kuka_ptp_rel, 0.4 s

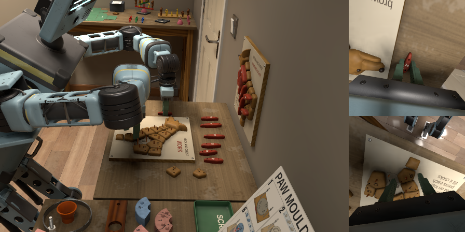R joints 135 22 -99 119 100 -80 61, 387 -44 46, 0 1 -100, -56 83 1, 57. L joints 125 38 -95 103 92 -87 68, 511 171 17, 0 0 -100, -7 100 0, 17. Torso joints 353. Camera 465 -1131 695, 6 88 -47, 100 -4 6

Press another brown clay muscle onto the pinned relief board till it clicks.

R: PTP_REL {A1 0.59, A2 0.74, A3 0.81, A4 0.03, A5 0.98, A6 -0.84, A7 -0.63}
L: GRIP(0.0)
